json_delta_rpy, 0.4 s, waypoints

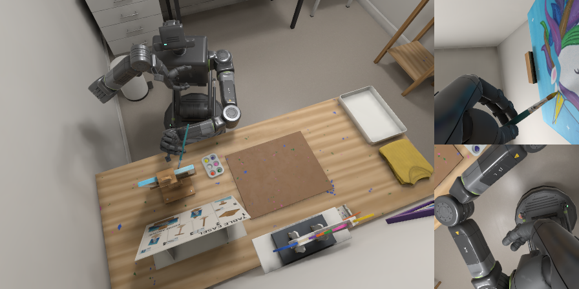R 353 70 357, -48 81 -33, 26 -22 -94, 72, tips 15 3 124, 24 90 126, 6 90 125, -10 41 66, -21 40 59. L 679 64 315, 48 76 45, -33 63 -71, 4, tips 15 -37 125, 23 -56 125, 6 -56 125, -10 -43 56, -22 -42 51. Base. Camera 1044 214 1145, -43 -1 -90, -2 100 -1

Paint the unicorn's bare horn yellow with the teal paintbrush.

{"right": {"position": {"x": 0.1, "y": -0.3, "z": 0.0}, "grip": 0.76, "thumb": {"thumb_x": 0.1, "thumb_y": -0.5, "thumb_z": 0.0}, "index": {"index_x": 0.0, "index_y": -0.1, "index_z": 0.0}, "middle": {"middle_x": 0.0, "middle_y": 0.2, "middle_z": 0.0}, "little": {"little_x": 0.3, "little_y": 0.0, "little_z": 0.1}}, "left": {"position": {"x": -3.1, "y": 16.7, "z": 9.5}, "grip": 0.00, "thumb": {"thumb_x": 1.4, "thumb_y": -10.0, "thumb_z": -3.0}, "index": {"index_x": -1.0, "index_y": 4.2, "index_z": -2.0}, "middle": {"middle_x": 0.3, "middle_y": 4.0, "middle_z": -1.6}, "ring": {"ring_x": -0.2, "ring_y": 0.6, "ring_z": -0.2}, "little": {"little_x": 0.3, "little_y": -0.1, "little_z": 0.0}}, "base": {"forward": 0.1, "left": 0.3, "turn_left": 0.0}}
